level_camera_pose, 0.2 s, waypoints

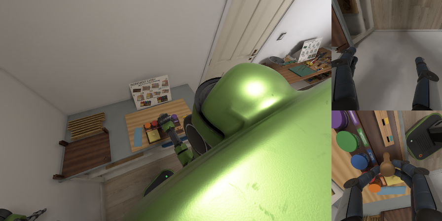R -17 873 440, 0 100 -1, 15 -1 -99, 23, tips 0 -21 144, 12 19 146, -12 20 146. L -639 787 -178, -14 99 2, 25 6 -97, 126, tips 0 75 145, 12 -74 147, -12 -74 147. Base. Head -45 55. Camera 1030, 0 82 57, 100 0 0
R496718360500600499515499401023t500500500i500500500m500500500 L340697206486599502525506403126t500500500i500500500m500500500 B500500500 E500500

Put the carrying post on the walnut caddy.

R496720360500600498515498401009t500523490i500479491m500478491 L340697205486599503526506404126
